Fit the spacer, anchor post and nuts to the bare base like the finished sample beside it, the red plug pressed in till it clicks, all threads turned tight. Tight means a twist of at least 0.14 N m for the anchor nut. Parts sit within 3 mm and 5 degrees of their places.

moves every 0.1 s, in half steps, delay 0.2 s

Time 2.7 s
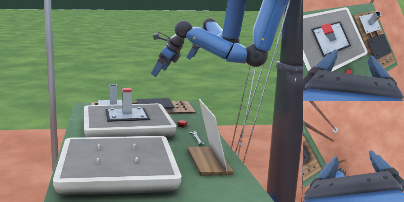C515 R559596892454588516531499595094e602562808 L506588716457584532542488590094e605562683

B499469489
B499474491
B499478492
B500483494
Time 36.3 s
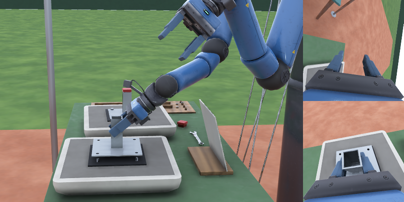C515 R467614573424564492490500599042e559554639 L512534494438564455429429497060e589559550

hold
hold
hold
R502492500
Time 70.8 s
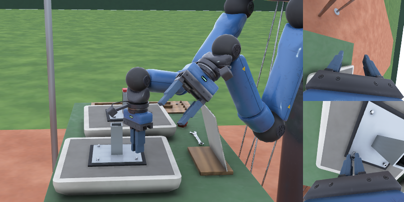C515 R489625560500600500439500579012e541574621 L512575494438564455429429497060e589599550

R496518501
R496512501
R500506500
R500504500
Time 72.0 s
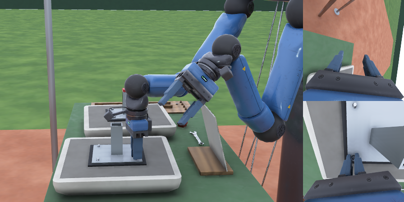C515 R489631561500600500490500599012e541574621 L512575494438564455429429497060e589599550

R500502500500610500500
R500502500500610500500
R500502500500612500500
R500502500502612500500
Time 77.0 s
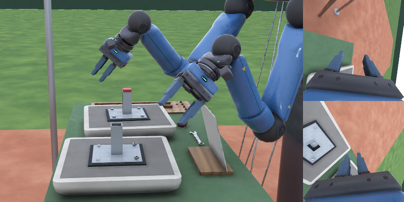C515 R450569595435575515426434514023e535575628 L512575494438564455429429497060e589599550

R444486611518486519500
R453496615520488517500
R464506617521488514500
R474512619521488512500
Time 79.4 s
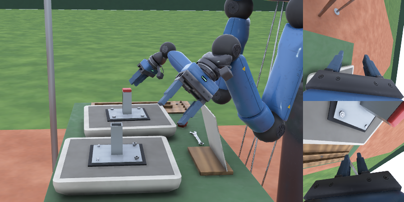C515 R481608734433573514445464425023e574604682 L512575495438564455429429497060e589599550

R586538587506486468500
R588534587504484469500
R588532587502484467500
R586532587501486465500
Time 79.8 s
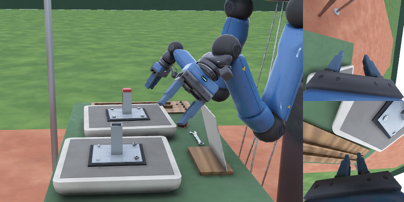C515 R500616753450586511448480417023e573603691 L512575495438564455429429497060e589599550

R585528589499486465500
R585522593499486464500
R582516596497486464500
R576512597495488464500
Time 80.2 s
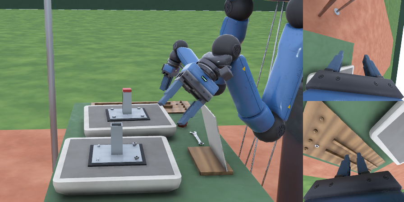C515 R519622773472596506454492412023e570598705 L512575495438564455429429497060e589599550

R563504592496490468500
R546498581497492472500
R528494560498494480500
R513492536502496487500
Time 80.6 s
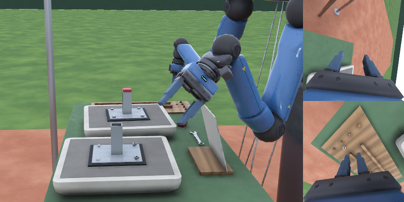C515 R534624793494600500461497408023e566589722 L512575495437564455429429498060e589599550

R503494518
R499498506502500498500
hold
hold
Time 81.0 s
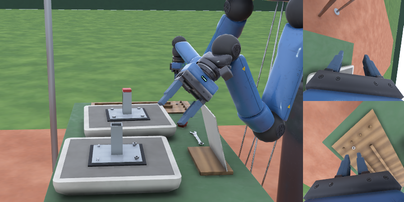C515 R535623798500600500462500407023e564585726 L512575495438564455429429497060e589599550

R500500500
R500510500e500512500 L500510500e500512500
R500526500e500528500 L500526500e500528500
R500540498e500540500 L500540500e500540500
R500544500e500542500 L500546500e502544502
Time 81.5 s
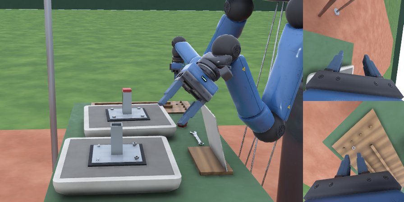C515 R535625798500600500462500407023e564588726 L512577495438564455429429497060e589602551

R500542500e500542500 L500544500e502542502
R500532500e498538502 L500532500e495538497
R500516500e498522502 L502516500e495522497
hold
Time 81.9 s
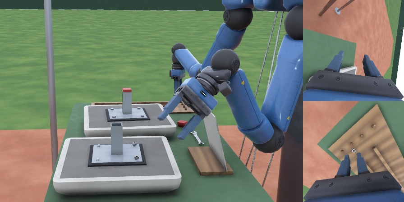C515 R535635798500600500462500407023e564597726 L512586495438564455429429497060e589611551

L500498500
L500500500
hold
hold
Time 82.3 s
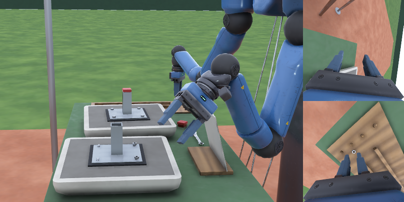C515 R535636798500600500462500407023e564598726 L512587495438564455429429497060e589612550

R500510500
R498520498
R498522498
R498518500
R498512500
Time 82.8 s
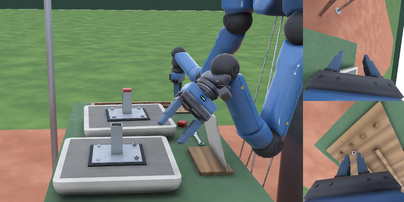C515 R535639798500600500462500407023e564598726 L512587495438564455429429497060e589612550

hold
hold
hold
R500512500
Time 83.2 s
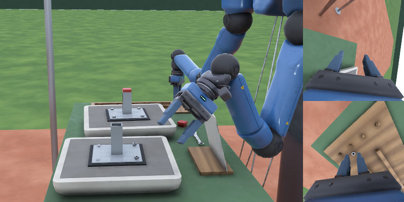C515 R535641798500600500462500407023e564599725 L512587495438564455429429497060e589612550

R500524500
R502528500
R502526500
R500520500500502500500
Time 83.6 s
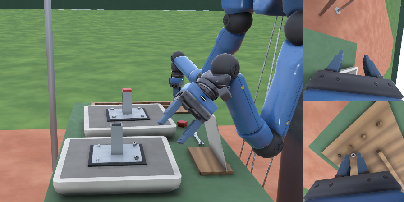C515 R535645798500600500462500407023e565599725 L512587495438564455429429497060e589612550

R500514500
R500508500
hold
hold
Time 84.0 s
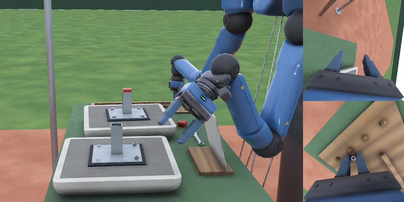C515 R535648798500600500461500408023e565599724 L512587495438564455429429497060e589612550

hold
R500498500500500500477
hold
hold
R500500500
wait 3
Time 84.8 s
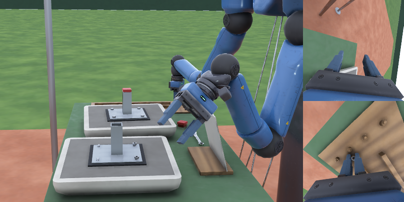C515 R535648798500600500461500408012e565599724 L512587495438564455429429497060e589612550

hold
R500490500500498500500
R500474500
R487456496501492504500
R463442489502484510500
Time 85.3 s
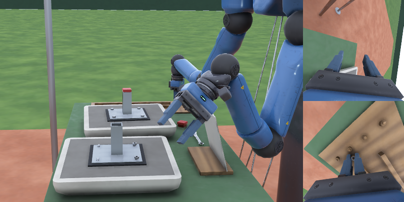C515 R535646798500600500462500407012e565599725 L512587495438564455429429497060e589612550

R435440478505474513500
R408446467507464517500
R394454456507456517500
R388462449509452517500
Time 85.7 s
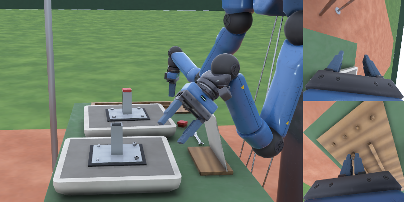C515 R521633793490599503481501402012e561599723 L512587495438564455429429497060e589612550

R389468442514448518500
R392474438516446517500
R393478433517444515500
R396480427519442513500
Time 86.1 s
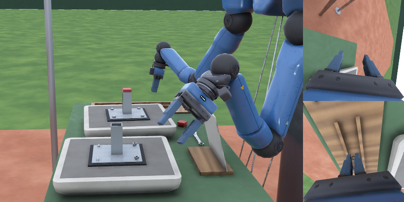C515 R497626780477597506519510402012e554600717 L512587495438564455429429497060e589612550

R401482422520442510500
R405482419522440510500
R408484416524438508500
R411486411525438505500
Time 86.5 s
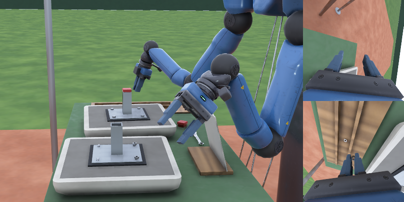C515 R474622763466594508558527423012e547601709 L512587495438564455429429497060e589612550

R418486406527438505500
R424488401529440502500
R429488398529440501500
R435490395529438501500
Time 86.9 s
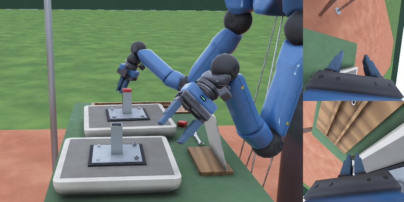C515 R456619742459591509584541465012e541602700 L512587495438564455429429497060e589612550

R440490391528438499500
R448492388528440497500
R455492384529442494500
R461494381527442493500
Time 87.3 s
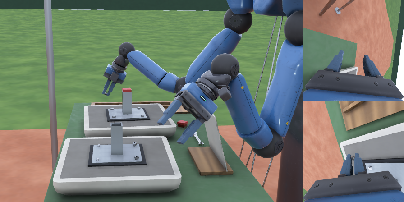C515 R443617718456589509589542517012e536601690 L512587495438564455429429497060e589612550

R466494380525442491500
R474496379525444491500
R480496378524446489500
R486496376522446488500
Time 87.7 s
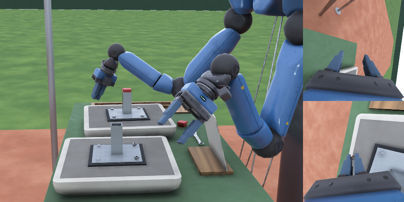C515 R435616692458590509574528561012e531599679 L512587495438564455429429497060e589612550

R494498375520448486500
R500498374517448484500
R506498375515450485500
R512498375513452483500
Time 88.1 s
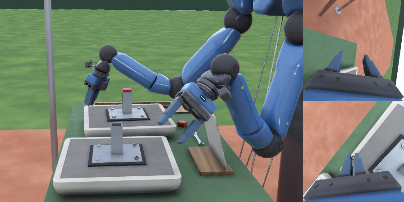C515 R433616664464593508545509589012e526596667 L512587495438564455429429497060e589612550

R519500376511454482500
R523500377509456482500
R527502377507458482500
R533502377504460481500
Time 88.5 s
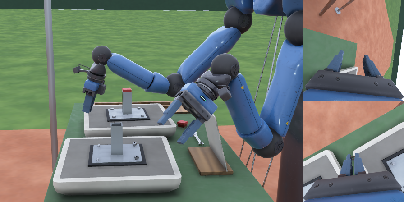C515 R437616636474596506511497599012e523590654 L512587495438564455429429497060e589612550

R537504379502464481500
R544506379500466482500
R547508385499470482500
R548510393497474482500
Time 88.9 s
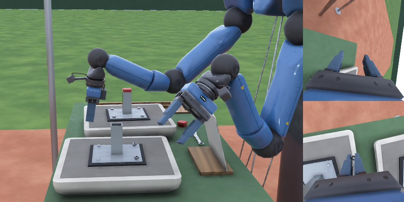C515 R445617609487599504482494598012e521583641 L512587495438564455429429497060e589612550

R542514412497478484500
R531520441498484488500
R520524466497492493500
R508526488
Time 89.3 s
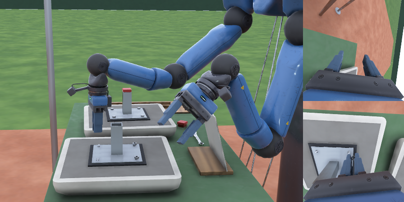C515 R455621590499600501465498594012e521576632 L512587494438564455429429497060e589612550

R502520500
R500508502500500500500
hold
hold
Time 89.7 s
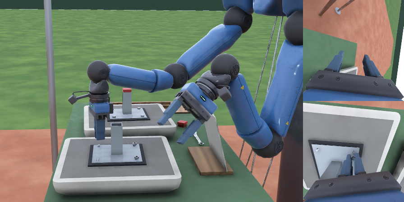C515 R456625588500600500464500593012e522577631 L512587495438564455429429497060e589612550

R500500500
hold
R498508500
R496516501
R496518501
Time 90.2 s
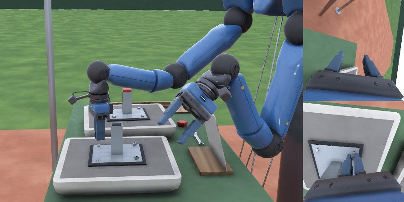C515 R455626588500600500464500593012e522577631 L512587495438564455429429497060e589612550

R496518501
R498512502
R500508502
R500506500
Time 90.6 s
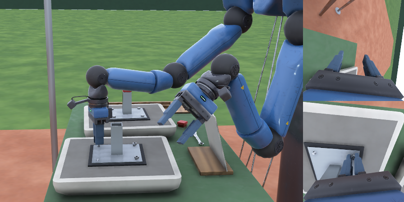C515 R455629588500600500464500593012e522576632 L512587494438564455429429497060e589612550

R500506500
R500504500
R500504500500508500500
R500506500500546500500
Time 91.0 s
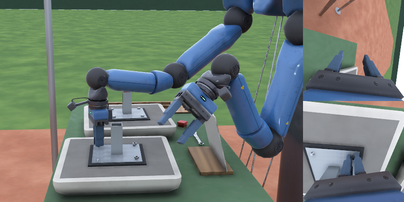C515 R455630588500600500464500593012e522576632 L512587495438564455429429497060e589612550

R500506500500588500500
R502506500500606500500
R502506500500610500500
R502506500500612500500
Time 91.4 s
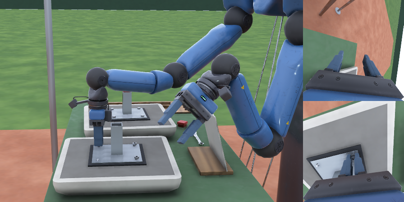C515 R455630588500600500518500598012e522576632 L512587495438564455429429497060e589612550

R500506498500612500500
R500506498500610498500
R500506498500610500500
R500506498500612500500
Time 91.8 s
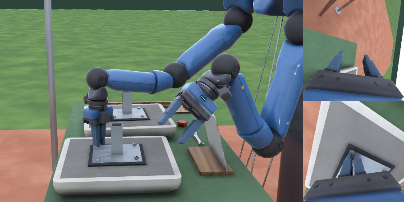C515 R455630588500600500585500553012e521576632 L512587495437564455429429498060e589612550

R500506498500612500500
R500506498500612500500
R500506498500612500500
R500506498500612500500
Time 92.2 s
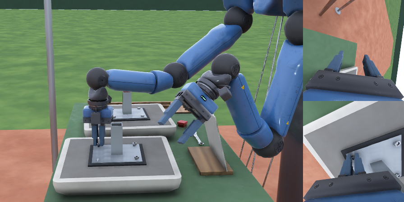C515 R455630588500600500596500472012e522576632 L512587495437564455429429497060e589612550

R500506498500610500500
R500506498500610500500
R498506498500612500500
R498506498500612500500
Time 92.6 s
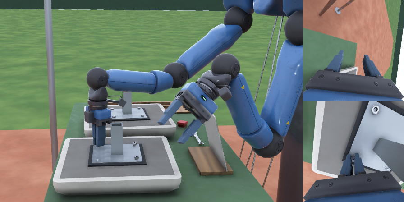C515 R455631588500600500544500410012e522577632 L512587495438564455429429497060e589612550

R498506498500612500500
R498506498500612500500
R498506498500610500500
R498506500500610500500
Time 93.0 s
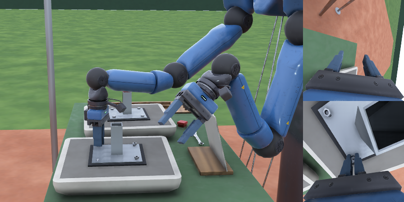C515 R455631588500600500462500408012e521576632 L512587495437564455429429497060e589612550

R498506500500612500500
R498506500500612500500
R500506500500612500500
R500506500500612500500
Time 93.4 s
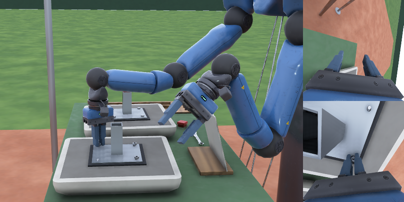C515 R455631588500600500406500466012e522577632 L512587495438564455429429497060e589612550

R500506500500612500500
R500506500500610500500
R500506500500604500500
R500506500500566498500
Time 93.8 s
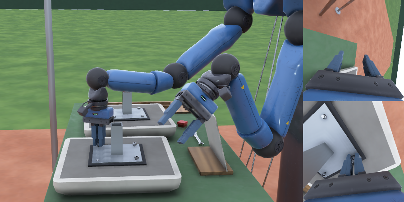C515 R455631588500600500412500547012e522577632 L512587495438564455429429497060e589612550

hold
R500506500500504500500
hold
R500506500500500500511
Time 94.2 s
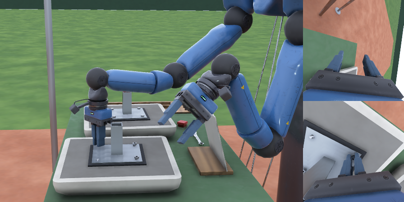C515 R455631588500600499429500571012e522577632 L512587495438564455429429497060e589612550

hold
hold
hold
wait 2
R502496500
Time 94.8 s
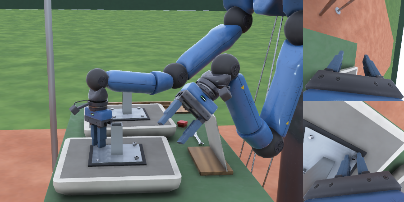C515 R455632588500600500429500571023e522577632 L512587494438564455429429497060e589612550

R502486502
R499476506
R487476529500498502500
R477478558501494504500
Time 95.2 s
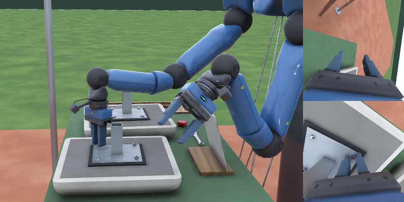C515 R455629589500600500429500571023e522577632 L512587495438564455429429497060e589612550

R468482588501492506500
R464482609502490508500
R467484621502486510500
R469486622502484510500
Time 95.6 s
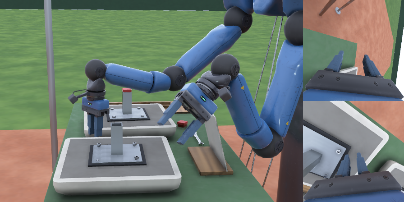C515 R448624606495600500425496566023e521582641 L512587494438564455429429497060e589612550

R473490621503484507500
R477490621503484507500
R481492622503484507500
R486494625503482506500
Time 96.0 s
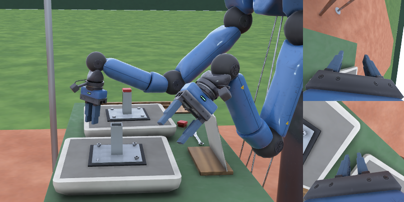C515 R442622633488599500418490556023e521589654 L512587495438564455429429497060e589612550

R490496626503482506500
R492496624503482506500
R498500623505480503500
R500500624505480503500
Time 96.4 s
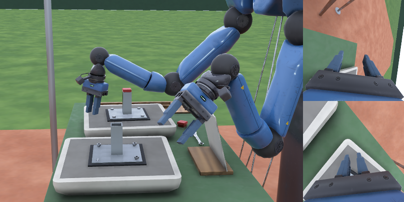C515 R439621661484599500412485544023e522592667 L512587495438564455429429497060e589612550

R504502624504482501500
R510504624504482499500
R514506624504482499500
R518506623504482499500
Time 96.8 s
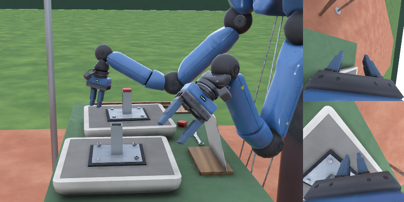C515 R440621688483599501406483530023e523593680 L512587495438564455429429497060e589612550

R522508622504482497500
R523510620504482497500
R529512619504482497500
R534512620503484495500
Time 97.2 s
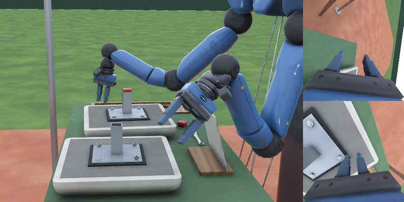C515 R444623716484599501403484517023e525592693 L512587495438564455429429497060e589612550

R539514619503486493500
R543516616503486493500
R547518613503486493500
R552520612500486492500
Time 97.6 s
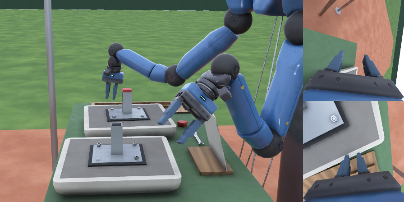C515 R452627742488599500401488505023e527589705 L512587495438564455429429497060e589612550

R556524609500488492500
R559524605500490492500
R562526596500490492500
R559526584500492492500
